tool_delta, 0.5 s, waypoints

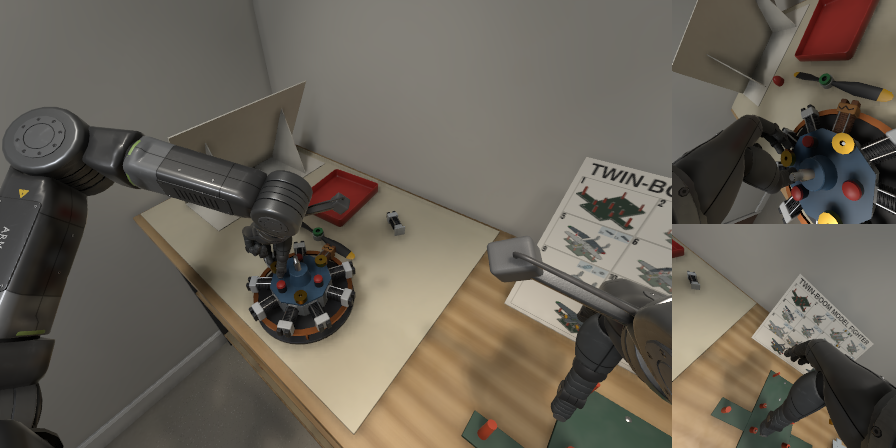R 221 323 130, 0 100 0, 67 0 74, 96, tips 15 -12 123, 21 106 124, 4 106 125, -13 107 122, -28 104 102. L -154 460 386, -14 97 -19, 44 -11 -89, 28, tips 15 -25 125, 24 -68 125, 7 -68 125, -10 -40 65, -21 -39 59. Base. Camera 1398, -5 68 73, 100 8 0

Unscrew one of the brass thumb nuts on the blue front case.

R501500500 L500501500525487616488t499496499i500506500m500509500r500500501l500500500 B500500500
